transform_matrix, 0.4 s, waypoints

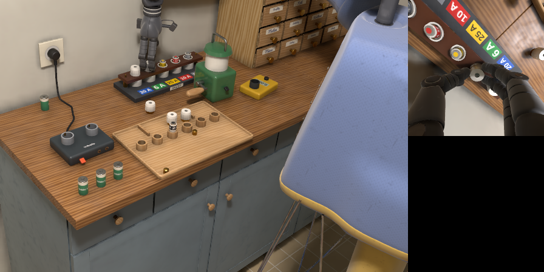R 813 -112 949, 0 0 -100, -44 90 0, 22, tips 0 -23 176, 15 21 178, -15 23 178. Camera -201 1221 1817, 41 -71 -57, -83 -55 9
matrix: -0.899 -0.438 0.002 0.813 -0.438 0.899 0.005 -0.112 -0.004 0.003 -1.000 0.949; gripper: 0.022; thumb: 0.000 -0.023 0.176; index: 0.015 0.021 0.178; middle: -0.015 0.023 0.178

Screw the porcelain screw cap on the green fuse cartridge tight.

matrix: -0.942 0.335 0.004 0.813 0.335 0.942 0.008 -0.111 -0.002 0.009 -1.000 0.948; gripper: 0.007; thumb: 0.000 -0.008 0.170; index: 0.015 0.009 0.174; middle: -0.015 0.011 0.174
